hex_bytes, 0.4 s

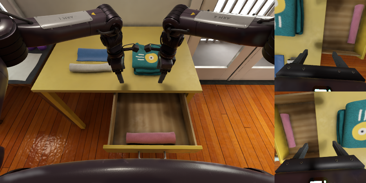R 113 508 449, -10 99 0, 0 0 100, 85. L -78 508 449, 10 99 0, -1 0 -100, 85. Base. Head 0 56. Camera 1420, 0 83 56, 100 0 0

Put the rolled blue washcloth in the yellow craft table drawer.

8058078048008008003A07FF7FD801800800800396AD6B11801800800
